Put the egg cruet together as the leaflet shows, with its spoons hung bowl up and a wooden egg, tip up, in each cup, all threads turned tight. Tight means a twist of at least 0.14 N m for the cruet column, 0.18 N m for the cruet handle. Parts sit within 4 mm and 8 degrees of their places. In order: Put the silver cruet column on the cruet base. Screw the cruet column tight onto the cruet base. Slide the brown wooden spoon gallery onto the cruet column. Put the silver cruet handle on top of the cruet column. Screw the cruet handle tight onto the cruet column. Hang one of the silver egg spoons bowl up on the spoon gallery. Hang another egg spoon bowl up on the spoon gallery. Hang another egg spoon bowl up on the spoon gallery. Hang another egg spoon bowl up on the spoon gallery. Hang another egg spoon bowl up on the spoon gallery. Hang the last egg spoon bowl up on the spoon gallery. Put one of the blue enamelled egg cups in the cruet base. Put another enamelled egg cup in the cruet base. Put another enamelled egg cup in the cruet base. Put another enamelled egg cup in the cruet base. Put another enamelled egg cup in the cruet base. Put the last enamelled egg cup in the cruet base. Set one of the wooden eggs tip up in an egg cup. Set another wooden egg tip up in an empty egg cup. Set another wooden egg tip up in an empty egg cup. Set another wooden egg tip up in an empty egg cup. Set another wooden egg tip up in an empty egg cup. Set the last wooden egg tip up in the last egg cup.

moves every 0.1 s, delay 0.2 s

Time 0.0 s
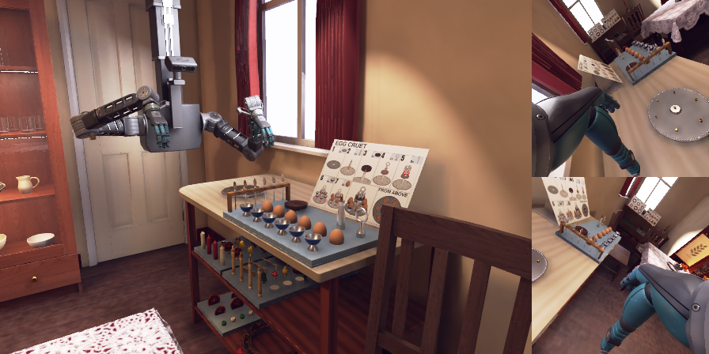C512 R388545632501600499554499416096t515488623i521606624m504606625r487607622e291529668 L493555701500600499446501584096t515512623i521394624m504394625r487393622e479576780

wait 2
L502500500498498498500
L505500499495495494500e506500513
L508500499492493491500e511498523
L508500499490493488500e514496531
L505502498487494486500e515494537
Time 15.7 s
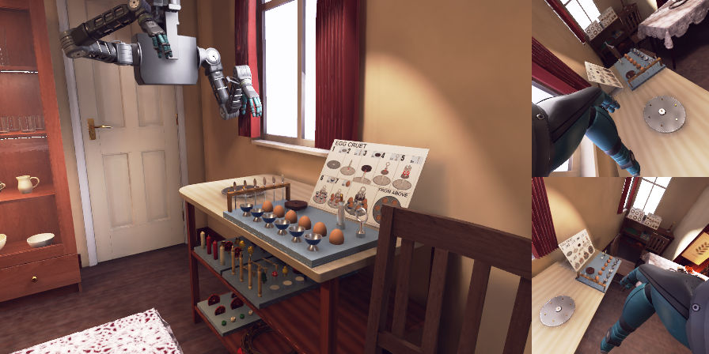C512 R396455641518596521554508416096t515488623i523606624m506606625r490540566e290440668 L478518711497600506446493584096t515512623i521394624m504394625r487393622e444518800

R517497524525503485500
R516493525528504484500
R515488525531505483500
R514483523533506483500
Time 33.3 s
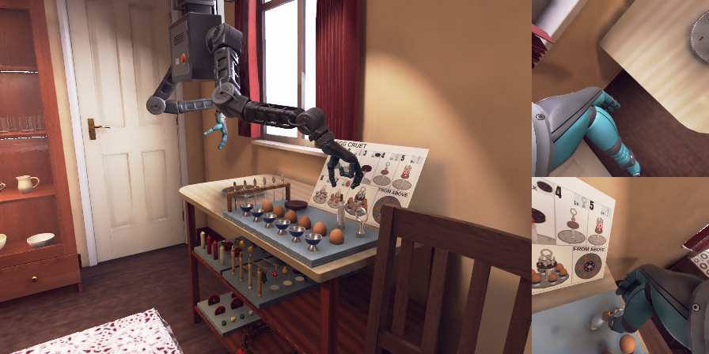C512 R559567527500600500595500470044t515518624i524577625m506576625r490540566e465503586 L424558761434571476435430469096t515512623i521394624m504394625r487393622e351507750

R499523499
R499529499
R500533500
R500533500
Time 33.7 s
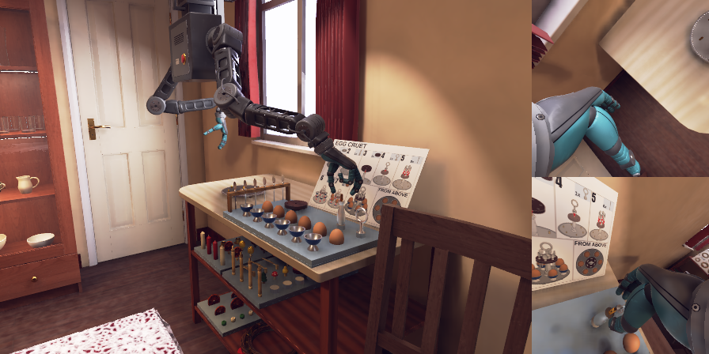C512 R559572527500600500595500470044t515517624i524577625m506576625r490540566e467503587 L424558761434571476435430469096t515512623i521394624m504394625r487393622e351507750

R500530500t500505500i500495500m500495500
R499522500
R500514500t500505500m500495500
R500507500t500504500i500496500m500495500
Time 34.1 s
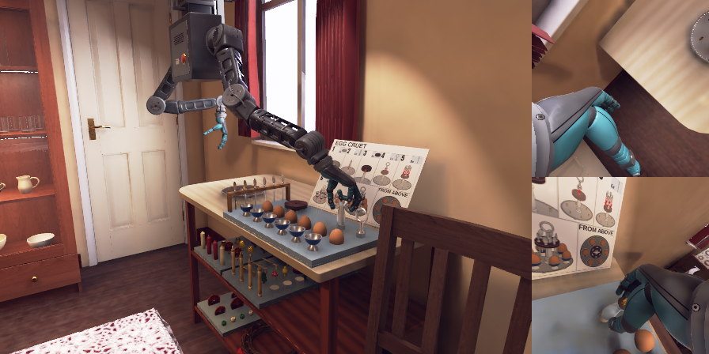C512 R558587527500600500595500470042t515518624i524575625m506575625r490540566e475503589 L424558761434571476435430469096t515512623i521394624m504394625r487393622e351507750

Rt500504500i500496500m500495500
Rt500504500i500496500m500495500
Rt500504500i500496500m500495500
Rt500499500i500496500m500495500
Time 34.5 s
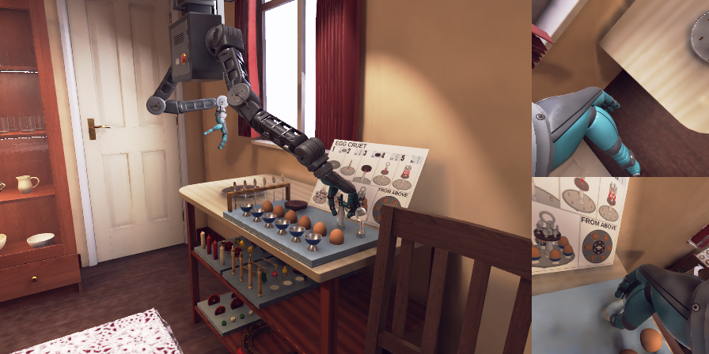C512 R559591527501600500595499470031t515524624i524570625m506569625r490540566e478503589 L424558761434571476435430469096t515512623i521394624m504394625r487393622e351507750

Rt500499500i500496500m500495500
Ri500496500m500495500
Ri500495500m500495500
Ri500495500m500495500
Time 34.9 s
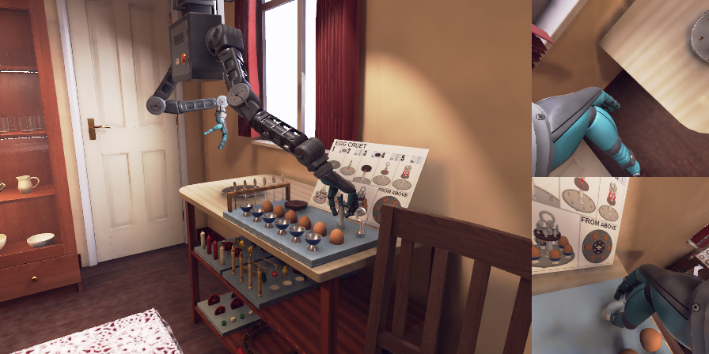C512 R559591527500600500595500470024t515525625i524565625m506562625r490540566e478503589 L424558761434571476435430469096t515512623i521394624m504394625r487393622e351507750

Ri500495500m500500499
Ri500495500
Rt500506499i499499499m500497499
Rt501511498i499497499m500494499r500500498
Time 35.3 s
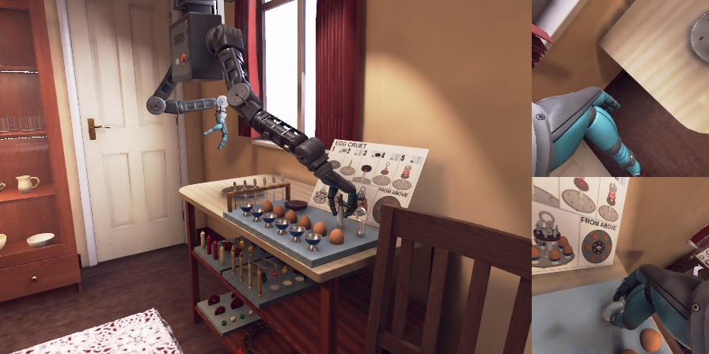C512 R559590527501600500595499470020t515524625i524559626m506558626r490540566e478503589 L424558761434571476435430469096t515512623i521394624m504394625r487393622e351507750

Rt501509498m500495499r500500497
Rt501509498i499496498m500495498r500500497
Rt500510498i499495498r500500497
R499499500t500511498m500494498r500500497
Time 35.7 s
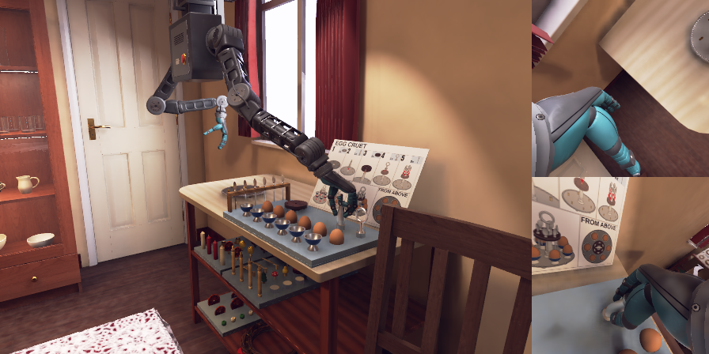C512 R559590527501600500595499470018t515526624i524559626m506558626r490540564e478503589 L424558761434571476435430469096t515512623i521394624m504394625r487393622e351507750

R499494501i499495498r500500497
R499487502500499500500m499494497r500500497
R499480504500494500500t500512497m499493497r500501497
R496476508500488500500
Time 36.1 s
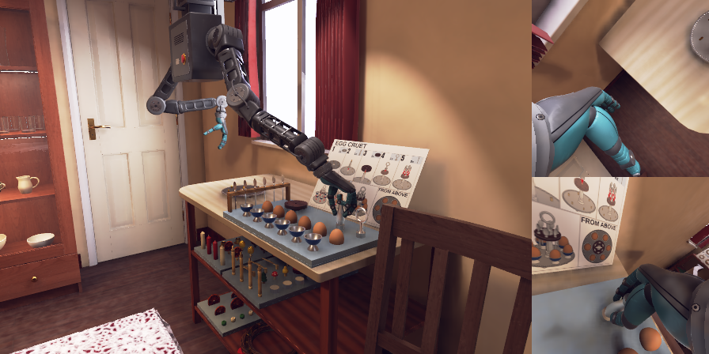C512 R558590527500600500595500470017t515526625i524559625m507558626r490540561e477503589 L424558761434571476435430469096t515512623i521394624m504394625r487393622e351507750

R492479513501484500500t501514497i499494499m500493497r500501498
R490485517501482501500t501515496i499493498m500492496r500501498
R489490519500481500500
R489492520500480500500r500501499
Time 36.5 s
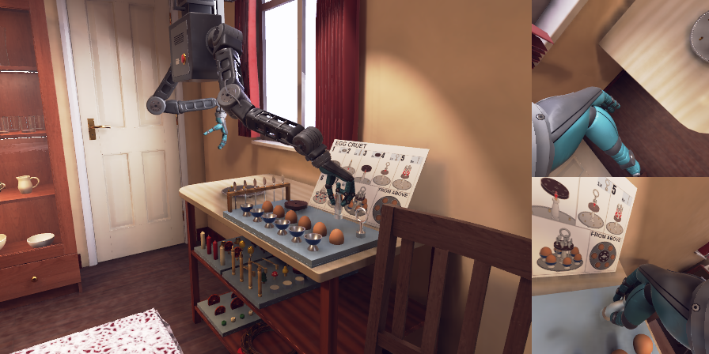C512 R556581531500600500599500484017t515526625i524559625m506557626r490541557e468504588 L424558761434571476435430469096t515512623i521394624m504394625r487393622e351507750

R488494521501480500500t500515496
R489493520501480500500
R488493520501481500500
R488494520501481501500
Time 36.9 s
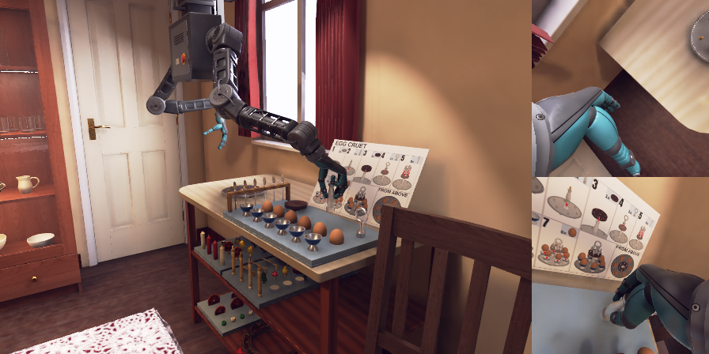C512 R552578539500600499599500512016t516526625i524558625m506557626r490543556e462504587 L424557761434571476435430469096t515512623i521394624m504394625r487393622e351507750

R488494520501481501500
R489493520501480500500
R488493520500480500500
R489494520500481500500
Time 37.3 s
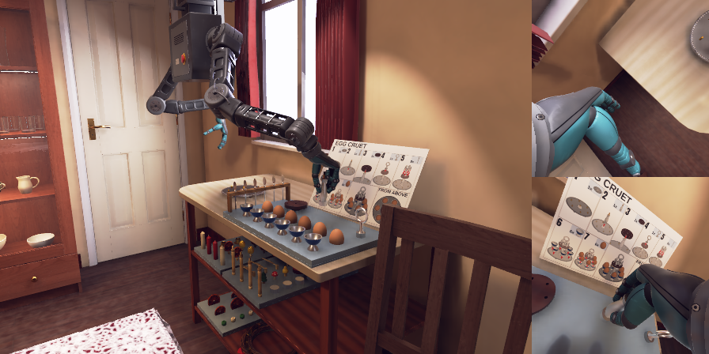C512 R547576547500600500593500536016t515527625i524558625m506557626r490543556e457503586 L424558761434571476435430469096t515512623i521394624m504394625r487393622e351507750

R489494520501481500500
R488494521501481501500
R488493521501481501500
R488494520500481500500
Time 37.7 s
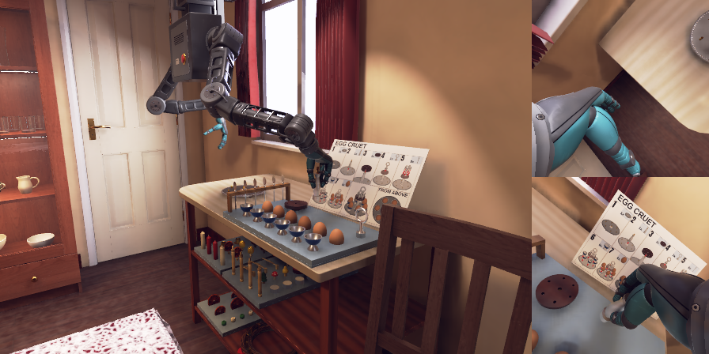C512 R542573556500600500578500563016t515527625i524558625m506557626r490543556e454502586 L424558761434571476435430469096t515512623i521394624m504394625r487393622e351507750

R488494520500481500500
R488494520501481501500
R489493520501480501500
R489493520501480500500
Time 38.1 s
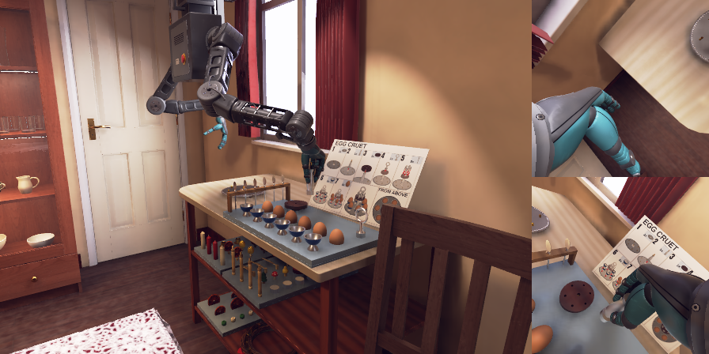C512 R537570565500600499557500582016t515527625i524558625m506557626r490543556e451501585 L424558761434571476435430469096t515512623i521394624m504394625r487393622e351507750

R488493520500481500500i499495498m499491495
R488493520500481500500
R489493520500481500500
R489494520501481501500
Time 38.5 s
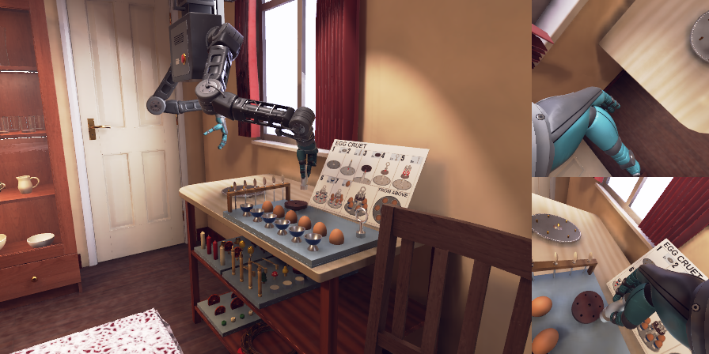C512 R533568574500600500532500595016t515527625i524558625m506557626r490543556e449499583 L424558761434571476435430469096t515512623i521394624m504394625r487393622e351507750

R488494521501481501500
R488493520500480500500
R488493520500480500500
R489494520501481501500
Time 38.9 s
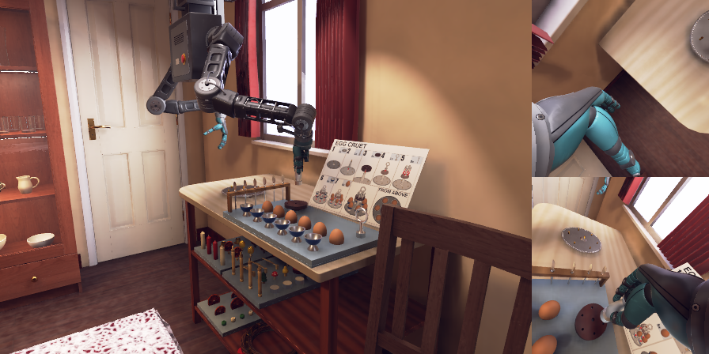C512 R528565582500600500505500600016t515527625i524558625m505557625r490543556e448497582 L424558761434571476435430469096t515512623i521394624m504394625r487393622e351507750

R489494520501481501500
R488493520500481500500
R488493520500481500500
R488494521501481500500
